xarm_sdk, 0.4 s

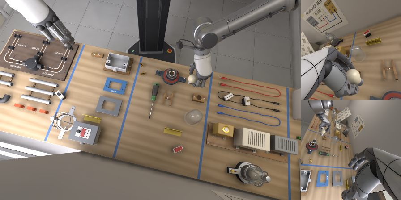R 512 -334 1241, 0 0 -100, 71 71 0, 68, tips 12 9 134, 26 92 135, 7 93 136, -11 44 71. L 567 170 1002, -5 -2 -100, -94 -33 6, 40, tips 14 -22 134, 26 -78 135, 6 -78 135, -11 -44 68. Base. Camera 865 -52 1675, -27 2 -96, 2 100 2
right.set_servo_cartesian([512.0, -334.4, 1240.6, -180.0, 0.1, 135.0])
right.set_gripper_position(555)
right.move_thumb(11.7, 8.8, 133.8)
right.move_index(26.1, 92.5, 135.5)
right.move_middle(7.0, 93.0, 135.7)
right.move_ring(-10.7, 43.6, 71.3)
left.set_servo_cartesian([567.5, 170.4, 1002.4, 176.6, -0.2, -70.4])
left.set_gripper_position(326)
left.move_thumb(13.9, -22.3, 134.0)
left.move_index(25.7, -78.4, 135.3)
left.move_middle(6.3, -78.1, 135.2)
left.move_ring(-10.8, -44.3, 67.5)
base.move(0.0, 0.0, 0.0)

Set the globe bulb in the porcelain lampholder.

right.set_servo_cartesian([512.7, -334.9, 1240.4, -180.0, 0.1, 135.0])
right.set_gripper_position(559)
right.move_thumb(12.0, 8.1, 133.8)
right.move_index(26.1, 92.6, 135.5)
right.move_middle(7.0, 93.1, 135.7)
right.move_ring(-10.8, 43.3, 70.6)
left.set_servo_cartesian([505.5, 99.8, 987.0, 172.1, 0.2, -70.4])
left.set_gripper_position(205)
left.move_thumb(13.8, -25.8, 133.5)
left.move_index(25.5, -76.3, 135.0)
left.move_middle(6.3, -76.4, 135.5)
left.move_ring(-10.8, -44.3, 67.6)
